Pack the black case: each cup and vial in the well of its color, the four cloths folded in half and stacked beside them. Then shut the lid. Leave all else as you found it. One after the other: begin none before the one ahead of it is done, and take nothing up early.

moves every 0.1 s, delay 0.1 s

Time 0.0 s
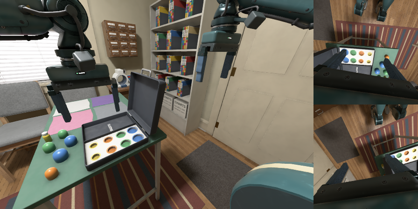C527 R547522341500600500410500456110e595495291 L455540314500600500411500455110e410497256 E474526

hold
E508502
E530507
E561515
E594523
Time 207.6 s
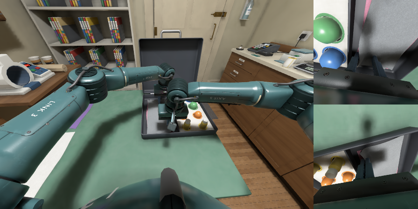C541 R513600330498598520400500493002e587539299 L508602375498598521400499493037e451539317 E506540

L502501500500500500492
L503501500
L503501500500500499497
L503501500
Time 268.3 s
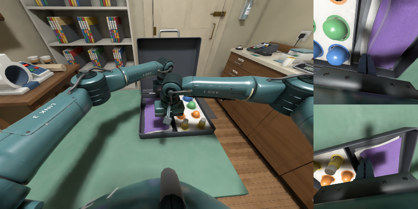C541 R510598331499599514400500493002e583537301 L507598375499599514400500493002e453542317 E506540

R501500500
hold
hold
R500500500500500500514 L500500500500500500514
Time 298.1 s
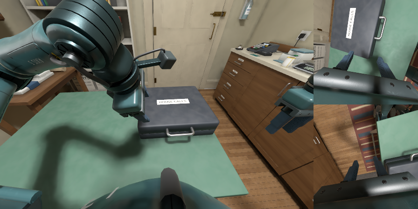C541 R587566297500600500400500493044e632535241 L490554310521589541506541409070e410525309 E506540

hold
hold
hold
hold
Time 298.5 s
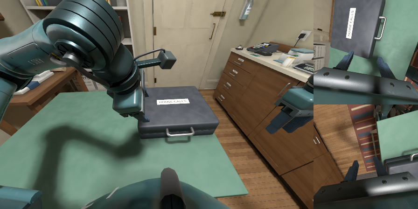C541 R587566297500600500400500493044e632535241 L490554310521589541506541409070e410525309 E506540

hold
hold
hold
hold
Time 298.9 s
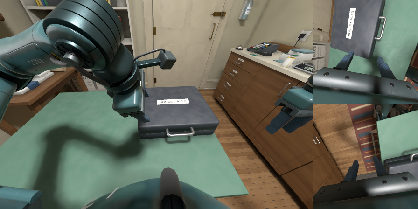C541 R587566297500600500400500493044e632535241 L490554310521589541506541409070e410525309 E506540

done
